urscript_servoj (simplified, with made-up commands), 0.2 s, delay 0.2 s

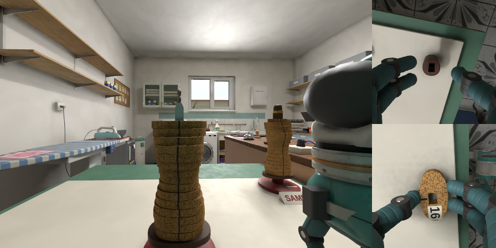R joints 104 73 -96 138 82 -70 -88, 331 -186 30, -2 -1 -100, -100 6 2, 29, tips 0 -24 145, 12 22 147, -12 23 146. L joints 112 115 -108 130 93 -68 -46, 326 408 71, -1 -1 -100, -15 99 -1, 40, tips 0 29 146, 12 -28 146, -12 -28 146. Torso joints 426. Base. Head -1 0. Camera 192 -2 233, 100 -2 0, -2 -100 0
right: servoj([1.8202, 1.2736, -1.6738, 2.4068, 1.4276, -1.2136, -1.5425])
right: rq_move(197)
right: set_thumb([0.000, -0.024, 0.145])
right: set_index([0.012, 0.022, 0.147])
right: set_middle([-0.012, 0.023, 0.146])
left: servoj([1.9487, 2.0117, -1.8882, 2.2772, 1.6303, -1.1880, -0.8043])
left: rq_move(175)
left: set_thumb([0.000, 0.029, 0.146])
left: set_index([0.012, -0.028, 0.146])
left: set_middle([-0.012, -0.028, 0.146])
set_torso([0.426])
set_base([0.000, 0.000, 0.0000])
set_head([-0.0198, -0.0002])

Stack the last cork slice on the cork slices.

right: servoj([1.9409, 1.3105, -1.5767, 2.4116, 1.6304, -1.3038, -1.3879])
right: rq_move(227)
right: set_thumb([0.000, -0.016, 0.143])
right: set_index([0.012, 0.016, 0.145])
right: set_middle([-0.012, 0.017, 0.145])
left: rq_move(174)
set_base([0.000, 0.000, 0.0004])
set_head([-0.0198, -0.0013])
